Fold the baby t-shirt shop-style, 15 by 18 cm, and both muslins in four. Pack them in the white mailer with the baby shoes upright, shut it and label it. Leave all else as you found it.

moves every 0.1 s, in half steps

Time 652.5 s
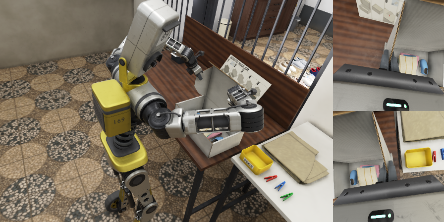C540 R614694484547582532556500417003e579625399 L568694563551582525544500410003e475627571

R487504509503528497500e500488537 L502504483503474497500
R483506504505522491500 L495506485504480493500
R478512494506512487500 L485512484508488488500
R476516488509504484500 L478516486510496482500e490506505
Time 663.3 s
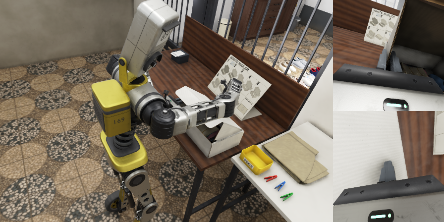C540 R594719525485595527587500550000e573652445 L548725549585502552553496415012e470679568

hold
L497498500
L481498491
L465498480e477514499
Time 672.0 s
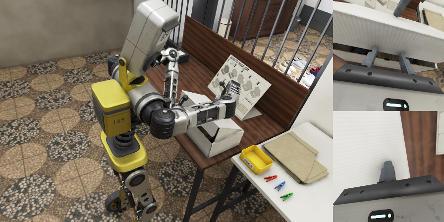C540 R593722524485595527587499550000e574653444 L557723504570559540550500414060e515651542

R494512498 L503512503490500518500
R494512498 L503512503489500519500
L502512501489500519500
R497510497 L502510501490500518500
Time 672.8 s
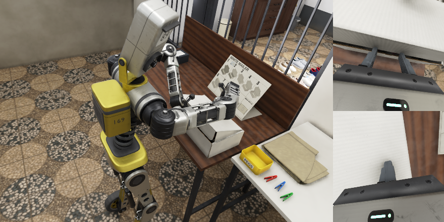C540 R592724523485595527587499550000e574653444 L555728504550581529550500414060e511648548

R497512497 L500508500490500518500
R497510497 L500508500490500518500
R497510497 L502506501494500510500
hold
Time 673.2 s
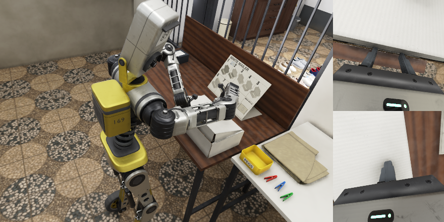C540 R591725523485595527587499550000e574654443 L555730503541588524550500414060e510648550

hold
hold
L497498497
R497508497 L488498492
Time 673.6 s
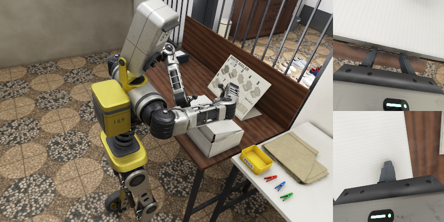C540 R591725523485595527587499550000e574654443 L554730503541588524550500414060e510648550

R496512499 L481492489
R494516498 L479484487499500502500
R496516499 L490474494495500509500
R497516497 L500466500491500516500e490466512
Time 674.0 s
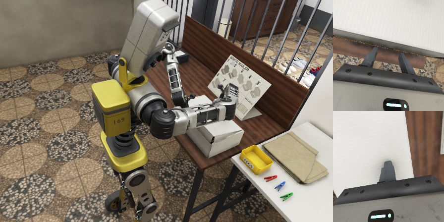C540 R591727523485595527587499550000e574655443 L551727501538590522550500414060e510646551

R497516497 L503464503489500519500
R497516497 L506466502487500521500
R496516499 L512478508489500519500
R497516497 L518492510490500518500
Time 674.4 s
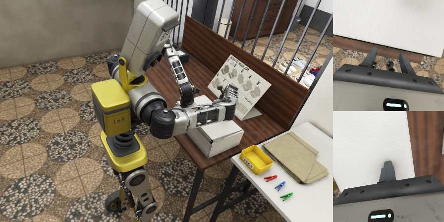C540 R591728523485595527587499550000e574656443 L552720502525596514550500414060e507641553

R497514497 L522500511491500516500
R497514497 L522504511493500515500
R493514496 L519514511492500512500
R490514494 L516526512495500509500
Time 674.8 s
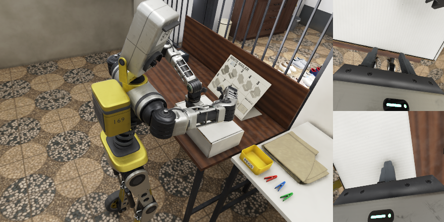C540 R591730523485595527587499550000e574657443 L556720504515598509550500414060e507643554

R487512494 L516530512496500507500
R487512494 L515528507496500507500
R490510494 L510518504
L503506500499500502500
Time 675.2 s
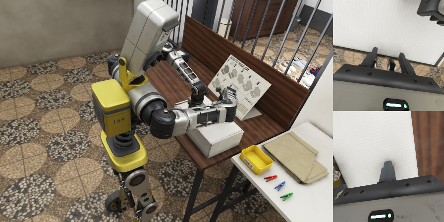C540 R589731522486595528587499550000e575656441 L559726506509599505550500414060e508647552

L500500500
R494510498
hold
R494504498
R496498499
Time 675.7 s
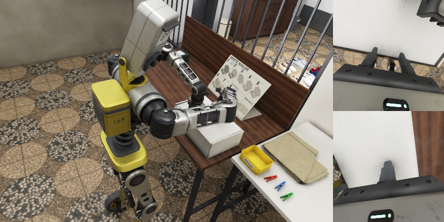C540 R589731521485595527587499550000e575656441 L559726506509599505550500414060e508648553

R497494500e500492503
R500486500e501484498
R499474492
R499464483
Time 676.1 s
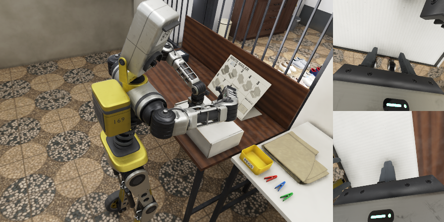C540 R588728520485595527587500550000e576653440 L559726506509599505551500414060e508647553

R500462479 L500502500
R500464482
R499478489
hold
